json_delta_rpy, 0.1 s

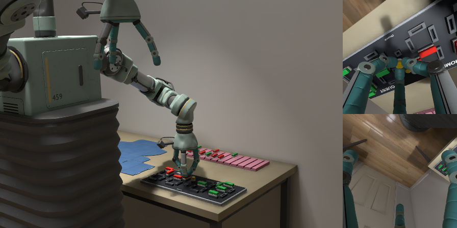R 383 -65 506, 0 0 -100, 0 100 0, 142, tips 0 -82 147, 71 41 147, -71 41 147. L 253 380 66, 0 0 -100, -100 9 0, 6, tips 0 11 144, 10 -7 145, -9 -5 145. Base. Camera 1074 -831 590, -57 79 -21, 81 58 -3

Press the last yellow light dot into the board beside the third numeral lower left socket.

{"left": {"grip": 0.32}}
